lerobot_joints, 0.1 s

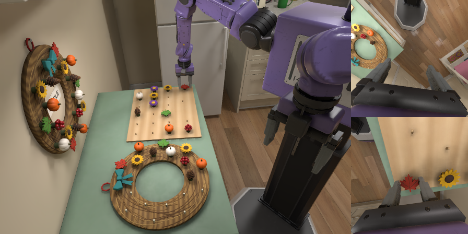R joints 162 66 -88 94 51 -29 4, 12 -661 37, 0 0 -100, 80 -59 0, 48. L joints 134 29 67 116 98 91 -133, 383 54 362, 0 0 -100, 0 100 0, 94. Torso joints 840. Base. Camera 769 146 738, -49 -59 -64, -74 67 -5
{"right_j1.pos": 161.6, "right_j2.pos": 66.4, "right_j3.pos": -88.3, "right_j4.pos": 94.5, "right_j5.pos": 50.6, "right_j6.pos": -29.1, "right_j7.pos": 4.1, "right_grip.pos": 51, "left_j1.pos": 134.1, "left_j2.pos": 29.4, "left_j3.pos": 67.0, "left_j4.pos": 115.7, "left_j5.pos": 98.1, "left_j6.pos": 91.3, "left_j7.pos": -132.9, "left_grip.pos": 100, "t1.pos": 839.6, "forward.pos": 0.0, "left.pos": 0.0, "turn_left.pos": 0.0}

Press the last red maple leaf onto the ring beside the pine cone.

{"right_j1.pos": 167.5, "right_j2.pos": 65.2, "right_j3.pos": -92.0, "right_j4.pos": 95.3, "right_j5.pos": 44.3, "right_j6.pos": -28.0, "right_j7.pos": 7.9, "right_grip.pos": 41, "left_j1.pos": 134.1, "left_j2.pos": 29.4, "left_j3.pos": 67.0, "left_j4.pos": 115.6, "left_j5.pos": 98.1, "left_j6.pos": 91.3, "left_j7.pos": -133.0, "left_grip.pos": 100, "t1.pos": 839.1, "forward.pos": 0.0, "left.pos": 0.1, "turn_left.pos": 0.0}
